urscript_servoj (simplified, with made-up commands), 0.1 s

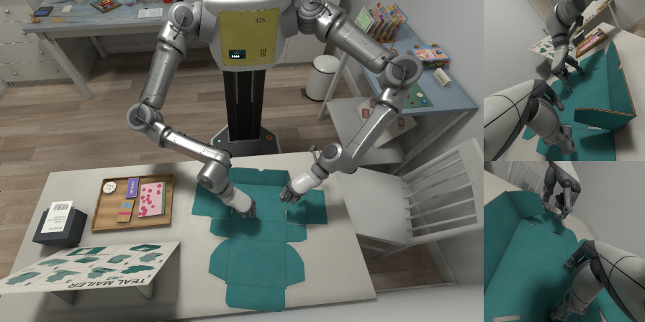R joints 49 37 -59 94 56 -50 7, 674 -65 18, 3 2 -100, 58 82 4, 58, tips 10 -4 134, 16 93 139, 7 48 68, -11 46 60. L joints 68 55 -97 86 -39 13 111, 653 111 58, 16 -16 -97, -41 88 -21, 22, tips 15 -24 122, 17 -77 124, 7 -47 80, -11 -43 71. Torso joints 729. Base. Camera 963 -89 873, -51 3 -86, 8 100 -1
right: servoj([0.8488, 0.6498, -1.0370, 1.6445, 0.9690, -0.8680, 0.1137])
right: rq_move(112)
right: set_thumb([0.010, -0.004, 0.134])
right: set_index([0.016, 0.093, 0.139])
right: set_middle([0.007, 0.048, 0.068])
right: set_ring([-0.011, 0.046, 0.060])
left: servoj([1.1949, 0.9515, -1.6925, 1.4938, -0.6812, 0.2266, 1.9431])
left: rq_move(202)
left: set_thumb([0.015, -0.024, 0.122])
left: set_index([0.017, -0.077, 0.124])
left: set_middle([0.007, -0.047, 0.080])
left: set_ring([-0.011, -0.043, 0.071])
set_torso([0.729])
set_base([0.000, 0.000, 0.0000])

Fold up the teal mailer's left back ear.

right: servoj([0.8505, 0.6251, -1.0614, 1.5923, 0.9805, -0.8712, 0.0921])
right: rq_move(149)
right: set_thumb([0.012, 0.043, 0.131])
right: set_index([0.019, 0.062, 0.136])
right: set_ring([-0.011, 0.046, 0.061])
left: servoj([1.1724, 0.8552, -1.6223, 1.2602, -0.6314, 0.3733, 1.8615])
left: rq_move(201)
left: set_thumb([0.015, -0.024, 0.121])
left: set_ring([-0.011, -0.043, 0.072])
set_base([0.000, 0.000, 0.0004])
